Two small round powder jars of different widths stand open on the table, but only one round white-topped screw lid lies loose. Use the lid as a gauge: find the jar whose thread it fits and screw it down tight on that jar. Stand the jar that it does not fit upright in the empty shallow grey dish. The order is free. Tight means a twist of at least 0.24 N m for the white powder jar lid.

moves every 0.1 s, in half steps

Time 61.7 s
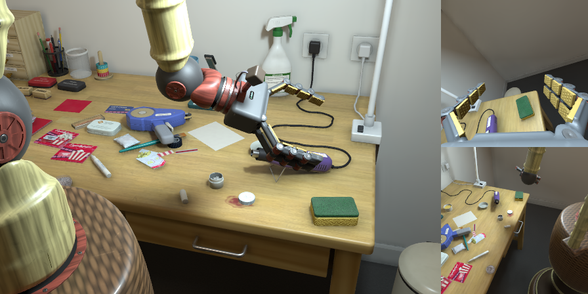C532 R544608430591540498480541411132e463479405

R498496498500500500493
R494502504496498506500
R484512512486492518482
R471524521477486529500
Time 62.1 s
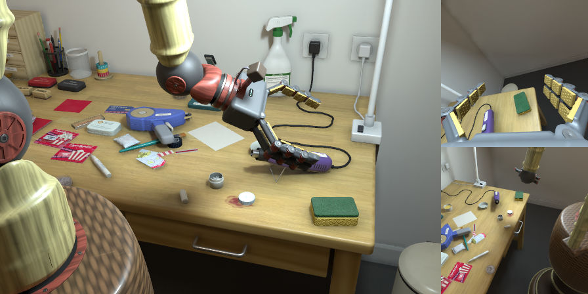C532 R542609432589545498480536409132e463478405

R463534531471480539467
R457540539467474547500
R451544543465468553460
R451546543469464553460
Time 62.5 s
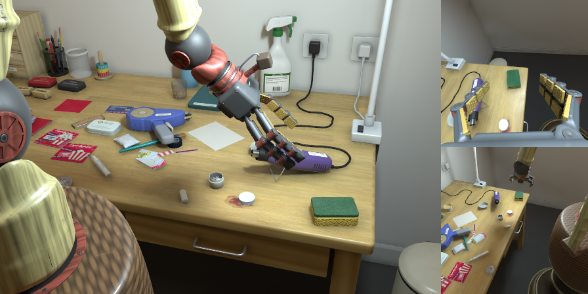C532 R533618440571571498490507401117e462473405

R455542539475466549500
R459538533481468544464
R463534529485470540500
R467532525489472534500
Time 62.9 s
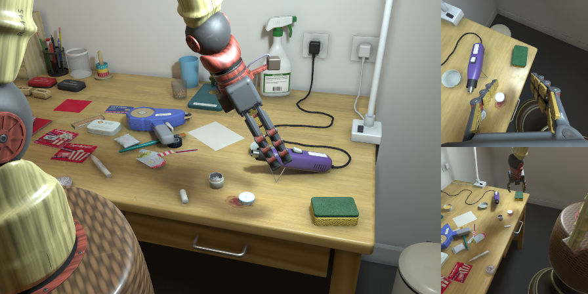C532 R523627449542591499517490402076e467471409

R469530525491474532500
R469532523491474530492
R467536523493474530500
R467542523495474530500
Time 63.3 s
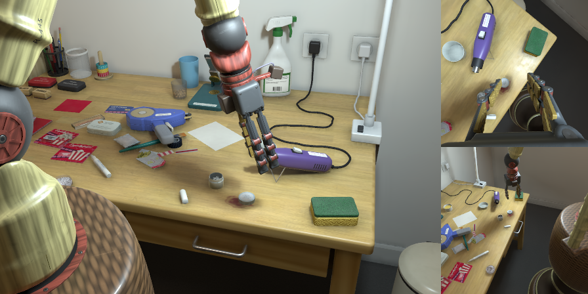C532 R517635454522597499538490408064e472474413

R467544527497472530500
R467548525499474528500
R469550523501480524500
R476544515502484518500
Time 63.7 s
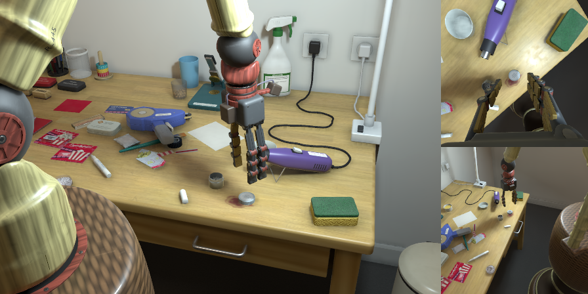C532 R511646460504600500554497416064e478482420

R482534512502488512500
R490518504
R494504498500498502500
hold
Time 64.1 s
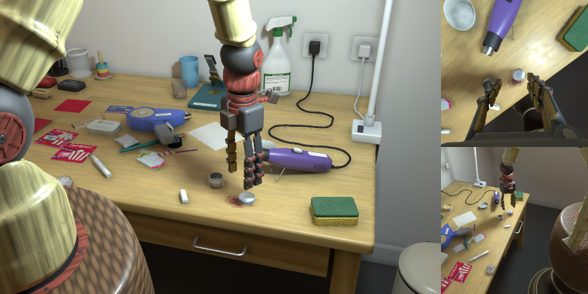C532 R509650461501600500557499418064e481486423

hold
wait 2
R500496496
R500494496
hold
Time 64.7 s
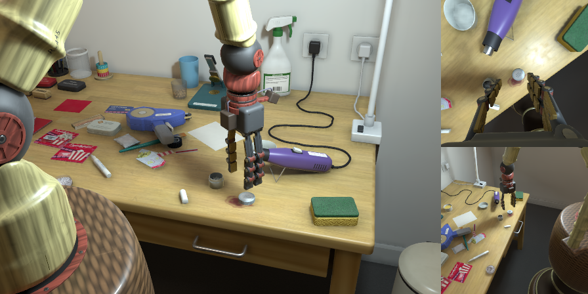C532 R509649461501600500557500418064e481486423

hold
hold
R502510494500500502495
R506524490500500502491
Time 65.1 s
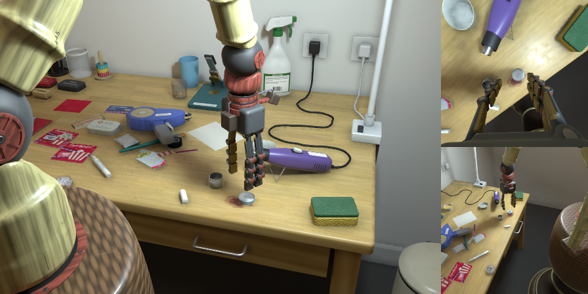C532 R510651461500600500557500418064e481487423

R510536486
R510538488502500500488
R506536490
R502530494
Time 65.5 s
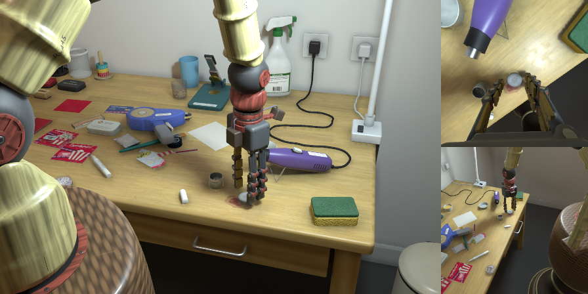C532 R512660459499600500557501418051e486493425

R498522496
R498514498
hold
R500500498
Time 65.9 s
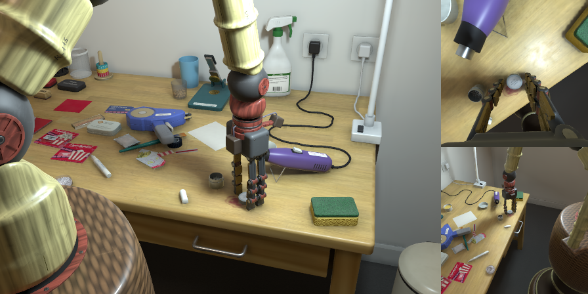C532 R511663459499600500557501418051e487496427

hold
R500496498500500500460
R500496498500500500460
R500496498500500500460
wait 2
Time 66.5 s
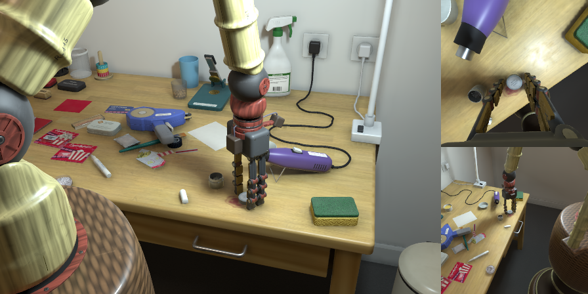C532 R512663459499600500557500418050e487496427

R498496498500500500460
R498496498500500500460
R498496498500500500490
R500496498500500500490
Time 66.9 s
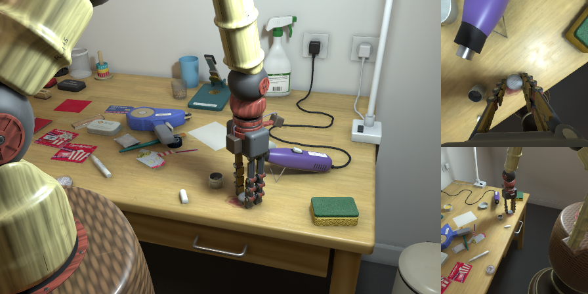C532 R511663459499600500557500418038e487496427

R500496498502500500490
hold
hold
hold
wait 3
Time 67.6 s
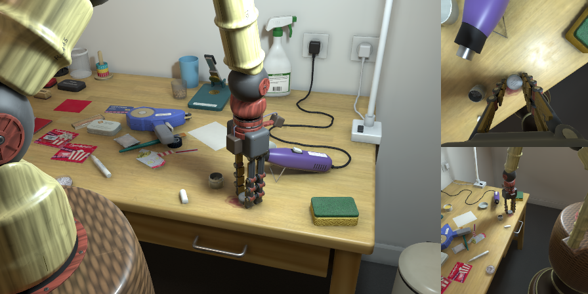C532 R512663459499600501557501418037e487496427

R494478502
R488458506500498498500
R476442517500492498500
R463442529498488500500
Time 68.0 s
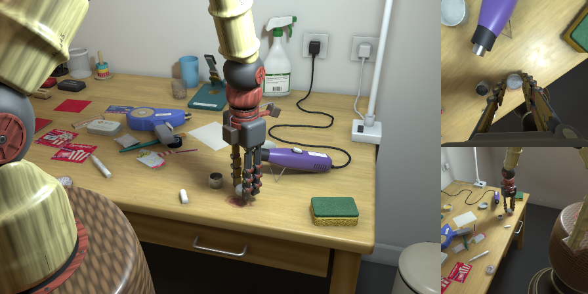C532 R509656461500600501559500419037e483490425

R451458541498486500500
R447482547500484500500
R451498543500486500500
R459502535500488502500
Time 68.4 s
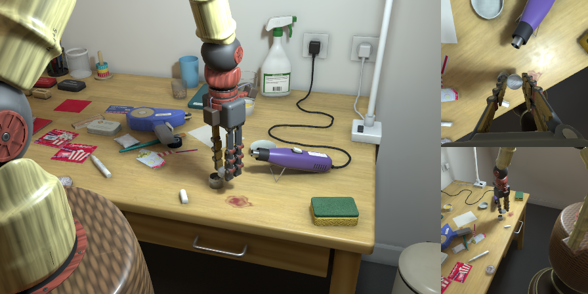C532 R498651471501600499567499426037e474488429

R469504523502492502500
R480504513502494500500
R488502504
hold
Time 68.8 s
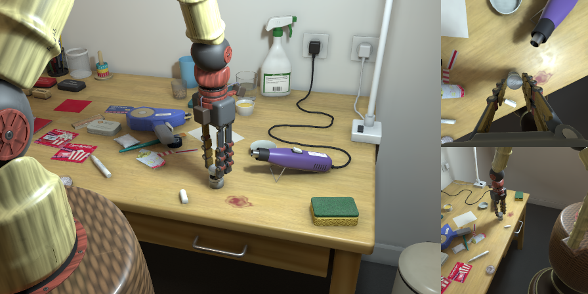C532 R494652474501600500571499429037e471489432

hold
R500496498
hold
R500500500
R500506498
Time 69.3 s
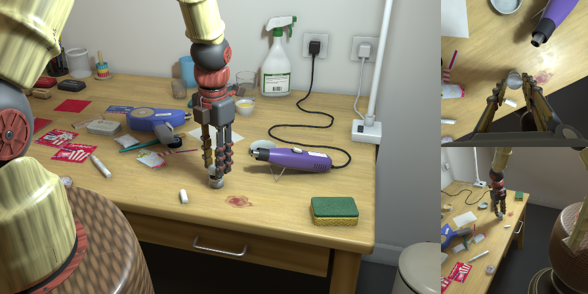C532 R494653475501600500571499429037e471490432

R498508498
R498508498
R500506498
R500504498
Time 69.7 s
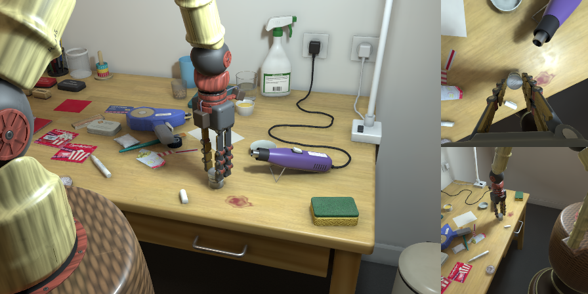C532 R494655475500600500571499429037e472491433

R500502498500506500500
R500502498500512500500
R500502498500520500500
R500502498500524500500
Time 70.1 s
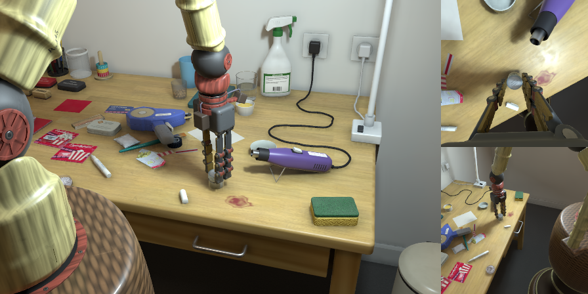C532 R494657475500600499565499424037e472492434

R498502498500528500500
R498502498502526500500
R498500498502516500500
hold
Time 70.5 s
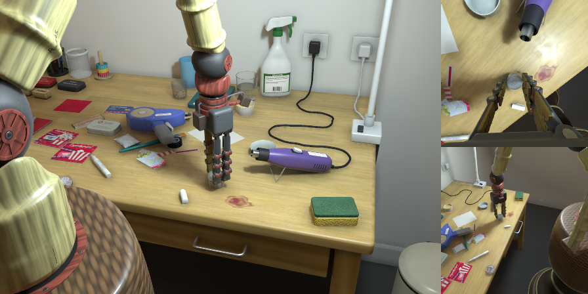C532 R494657475500600500551500414037e472493434

hold
hold
hold
hold
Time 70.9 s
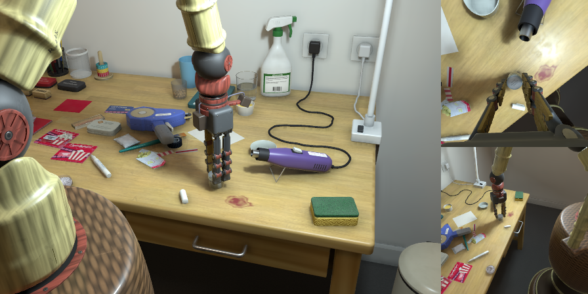C532 R494657475500600500551500414037e472493434

R498502498500504498500
R498506496500516498500
R498508496500532500500
R498510494500552500500
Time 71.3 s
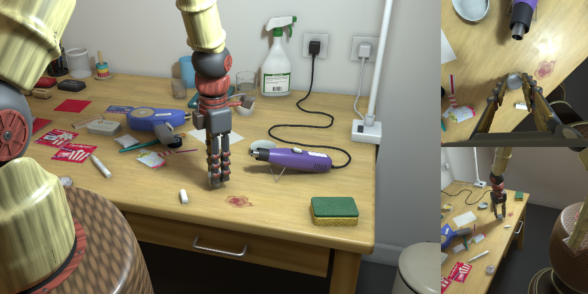C532 R494657475500600500540500408037e472493434

R498512494500570500500
R496512494500580498500
R496512494498584498500
R496512492500584500500
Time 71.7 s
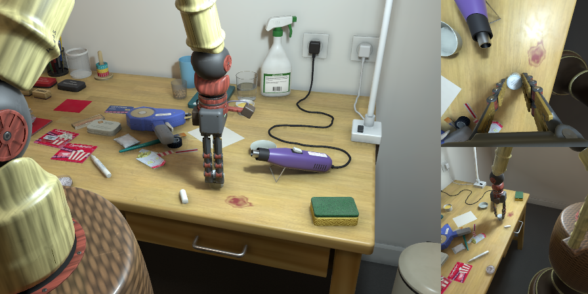C532 R494657475501600500485500401037e472493434

R496512492500584500500
R496512492498586500500
R496512492498586500500
R496512492500586500500
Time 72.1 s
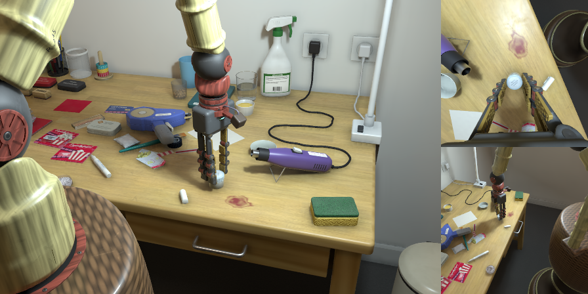C532 R494657475500600500425501434037e472493434

R496512492500584500500
R496512492498584500500
R496512492498586500500
R496512492500586500500
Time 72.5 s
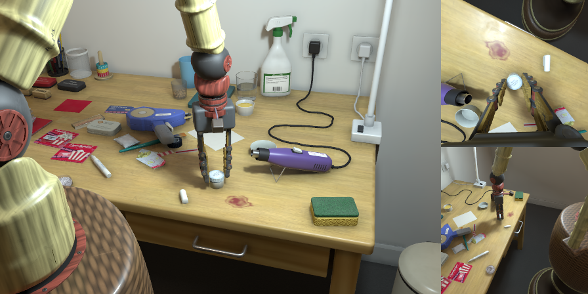C532 R494657475501600500400501491037e472493434

R496512492500586500500
R496512492500584500500
R498514492500584500500
R498514492500586502500
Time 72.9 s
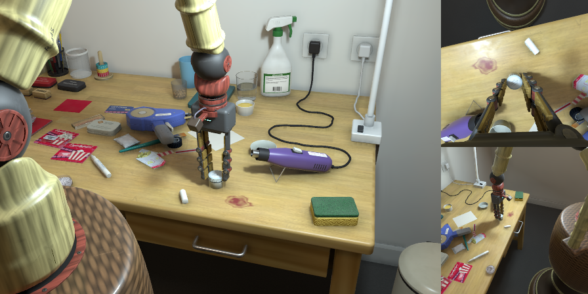C532 R494657475501600500414500551037e472494434

R498512492500586500500
R498512492500586500500
R496512492500584500500
R496512492500584500500
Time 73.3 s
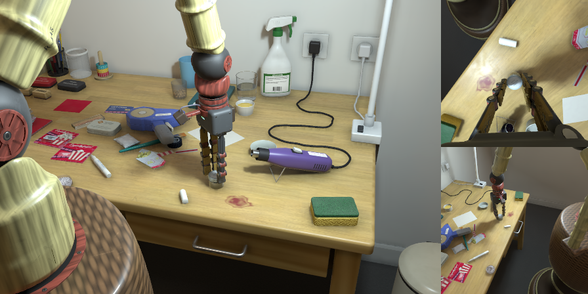C532 R494658475501600500460501592037e472494434

R496512492500586500500
R496512490500586500500
R496514490500584500500
R496514490500584500500
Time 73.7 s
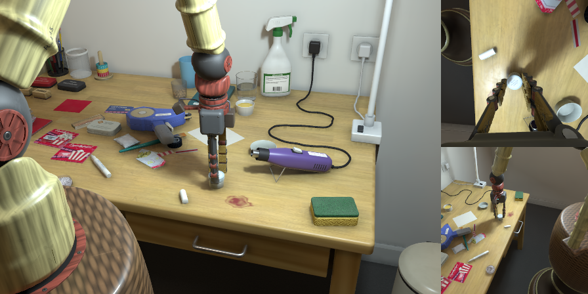C532 R494658475500600500521500598037e472494434

R496512490500586500500
R496512490500586500500
R496514490500586500500
R496514490500586500500
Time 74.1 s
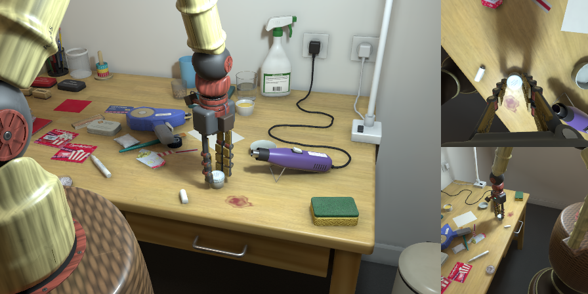C532 R494658475500600500575500566037e472494433

R496514490500586500500
R496514490500584500500
R494514490500584498500
R494514490500582498500
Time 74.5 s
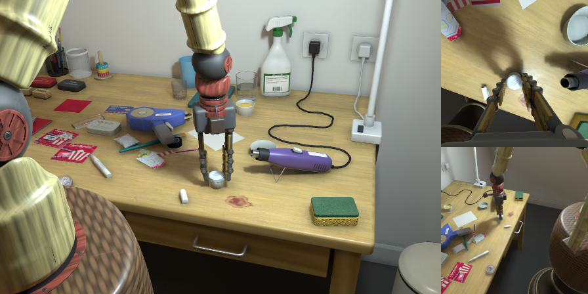C532 R494658475501600500599499511037e472494433

R494514492500574500500
R496514492500558500500
R494512492500532500500
hold
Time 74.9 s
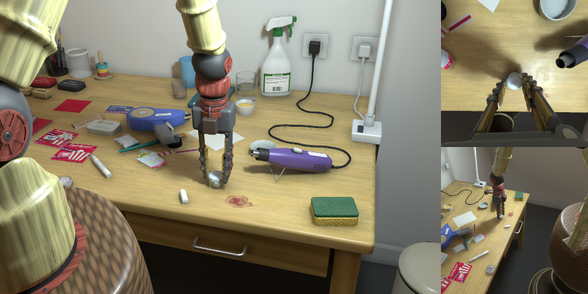C532 R494658475500600500597500477037e472494433

hold
R496506494
R498498498498500500510
R498498498500500500509
hold
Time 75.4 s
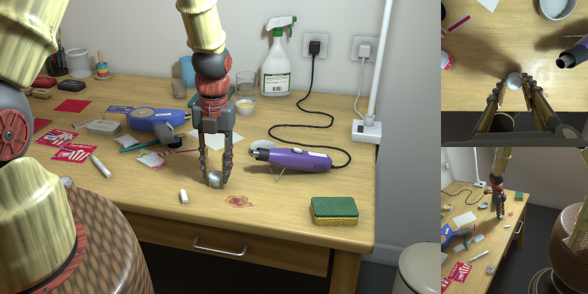C532 R494658475500600499597500476037e472494433

hold
R498498496500500500500
hold
R500496498500498500500
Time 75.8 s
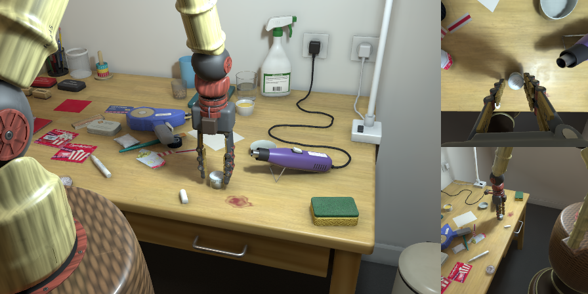C532 R494658475500600500597500476046e472494433

R500490498500484500500
R500484498500466500500
R500482498500438500500
R500482498500412500484
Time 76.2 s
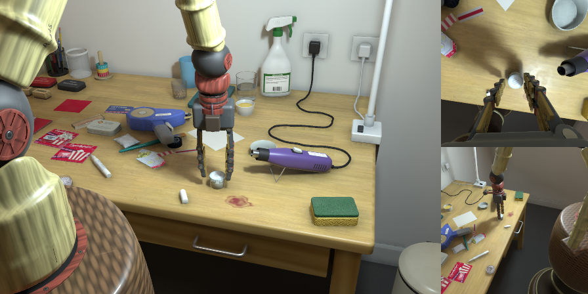C532 R494656475500600500600500494046e471493432

R498488498500398500500
R498494498500394500476
R500498498500398500500
R500498498500408500500
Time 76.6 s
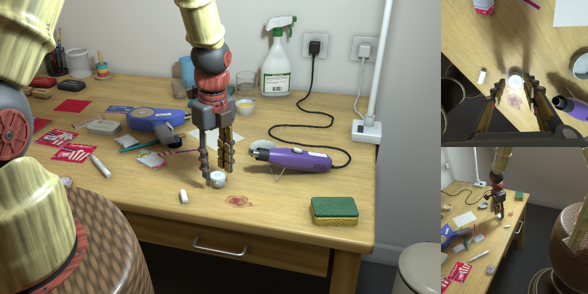C532 R494655475500600500571500570044e471492432

R500498498500432500500
R500498498500454500500
R500498498500476500500
hold
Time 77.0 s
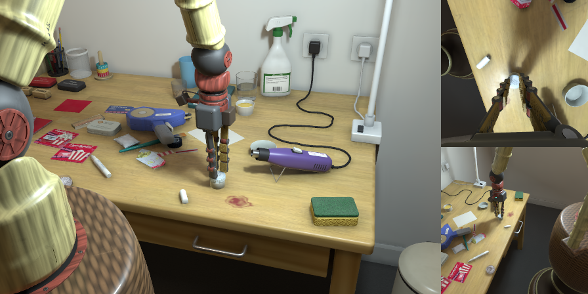C532 R494655475500600500540500591022e471492432

R498496496
hold
hold
hold
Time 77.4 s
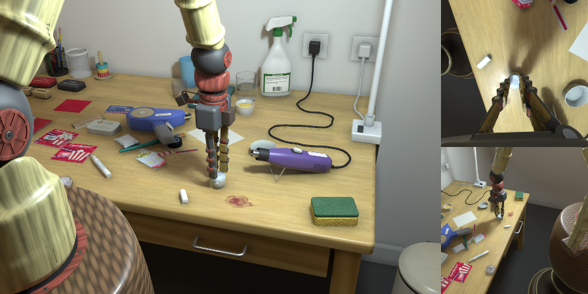C532 R494655475500600500540500591022e471492432

R500500498
R502506496
R502510492
R498510492
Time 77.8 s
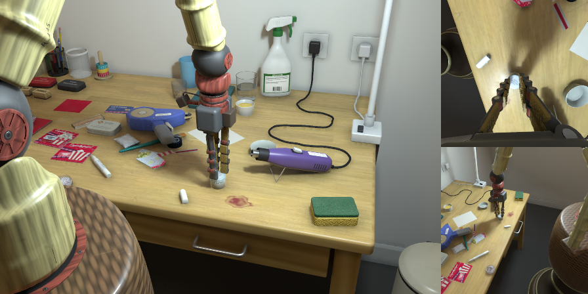C532 R494656475501600500540500591022e471493432

R496518490500502500500
R494522488498508500500
R494528486498518500500
R494534484498526502500
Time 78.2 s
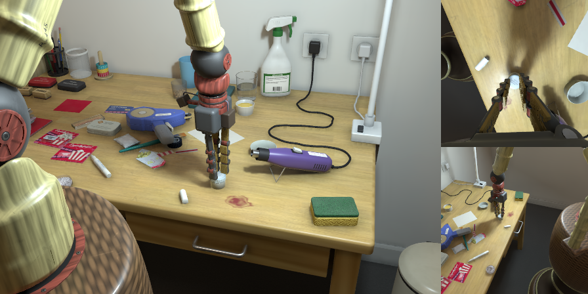C532 R494656475501600501546499589023e471493432

R492538484498532502500
R492540484496536502500
R492542482496538502500
R492542482496540502500
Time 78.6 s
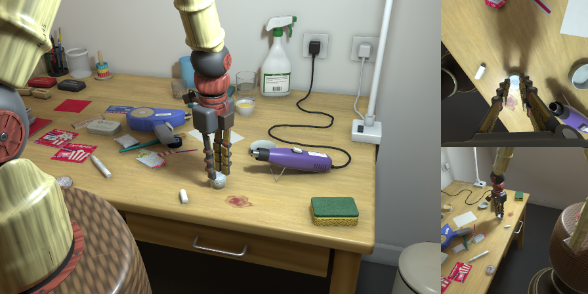C532 R494656475501600501569498572023e472494432

R493542480496540502500
R493542480496538502500
R493542480496538504500
R493542480496540504500
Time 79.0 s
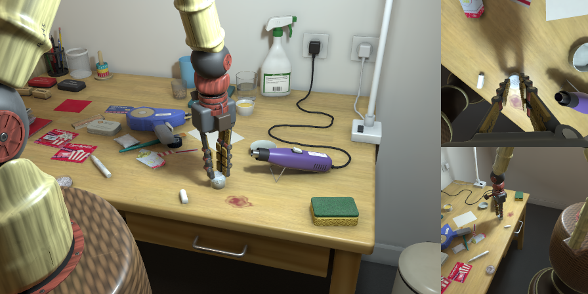C532 R494656475501600501586498551023e472494432

R491542480496540502500
R491540480496540502500
R491542480496536502500
R490542482498526504500
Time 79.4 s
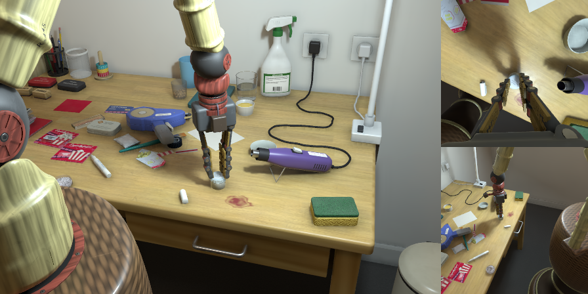C532 R494656474502600501596498528023e471494432

R490542482498518504500
R490542482496516504500
R490542482496514502500
R490542482498514502500
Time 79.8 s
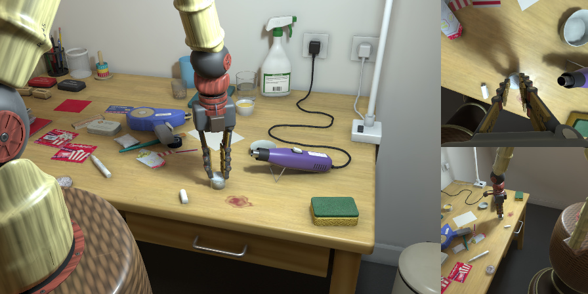C532 R494656474502600501598498519023e471494432

R490542482498512504500
hold
hold
R490532486
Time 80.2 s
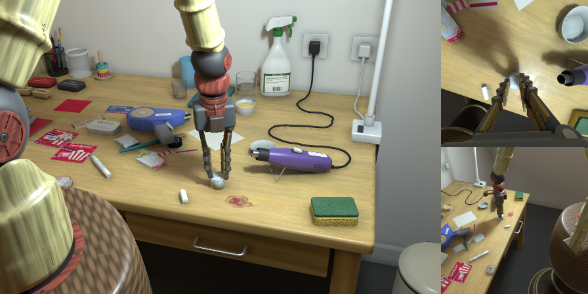C532 R494656474502600501599498515023e472494432

R494522490
R496508494
R494494500498502502513
R478482501500492500500
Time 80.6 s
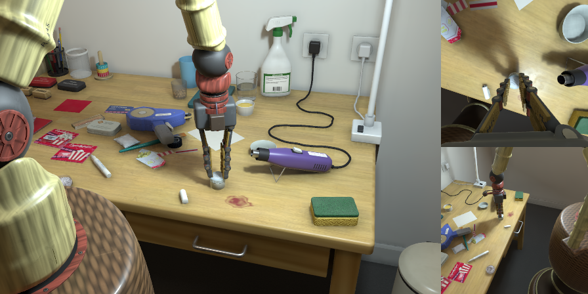C532 R494656475500600499599500515022e471493432

R454470501500480500528
R430466498500468500500
R412472500500458500536
R398484503500450502500
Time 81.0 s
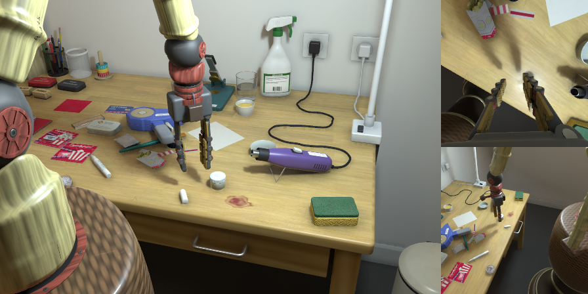C532 R478650475501600500591499541046e462487431

R390494505500444502500
R386500505500444502500
R386502505500444502500
R384500505500442502500
